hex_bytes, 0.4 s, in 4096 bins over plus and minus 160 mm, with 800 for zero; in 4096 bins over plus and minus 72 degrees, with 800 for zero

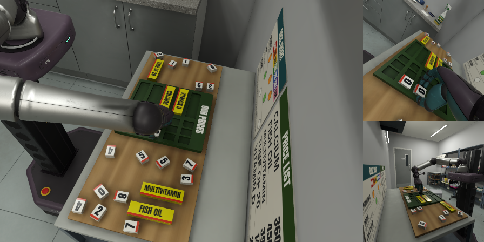R -42 637 448, -1 100 0, 21 0 98, 29, tips 15 25 124, 24 69 125, 7 69 125, -10 42 58, -22 41 52. Base. Camera 682, 6 79 61, 100 -7 0

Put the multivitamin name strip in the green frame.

7DA78870A80080080083E7FD78B80D80286B80E8008768028027F18287FD7F382A800800800
